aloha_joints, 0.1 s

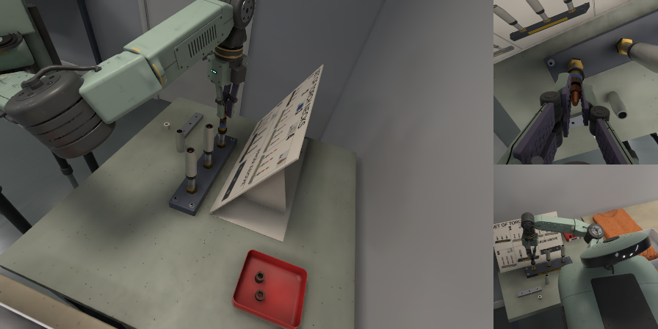R joints 15 107 -73 98 -71 104 -80, 612 290 153, 0 0 -100, -20 -98 0, 10. Torso joints 618. Base. Camera 899 -192 526, -26 65 -71, 86 49 14
[0.261, 1.861, -1.271, 1.705, -1.232, 1.814, -1.404, 0.09, 0.618, 0.000, 0.000, 0.000]

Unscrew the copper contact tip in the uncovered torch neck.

[0.261, 1.866, -1.273, 1.704, -1.227, 1.811, -1.903, 0.00, 0.618, 0.000, 0.000, 0.000]
